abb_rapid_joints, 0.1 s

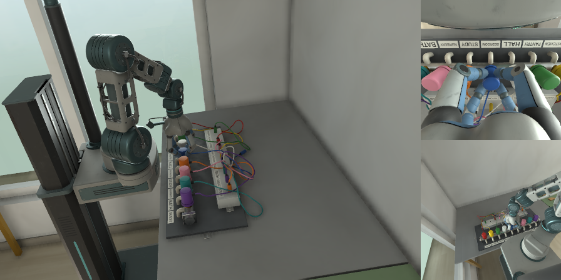R joints 70 -122 -2 140 1 41 9, 272 37 96, 2 1 -100, 74 68 2, 28, tips 0 -21 156, 22 0 157, 0 25 157, -25 0 156. Torso joints 582. Base. Camera 291 -1046 782, 7 85 -52, 98 -14 -10
MoveAbsJ [69.7,-122.0,-2.2,140.4,0.9,40.7,9.1], vmax, fine, tool0;
g_MoveTo 27.6;
Set_thumb [0.0,-21.2,155.7];
Set_index [21.8,0.0,156.7];
Set_middle [0.0,25.4,156.6];
Set_ring [-24.6,0.0,155.7];
Set_torso [581.9];
Set_base [0.0,0.0,0.0];

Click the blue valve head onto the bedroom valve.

MoveAbsJ [69.4,-121.1,-1.5,140.2,0.1,41.0,8.9], vmax, fine, tool0;
g_MoveTo 27.8;
Set_thumb [0.0,-23.2,155.7];
Set_index [23.9,0.0,156.7];
Set_middle [0.0,27.5,156.6];
Set_ring [-26.7,0.0,155.7];
Set_torso [580.7];
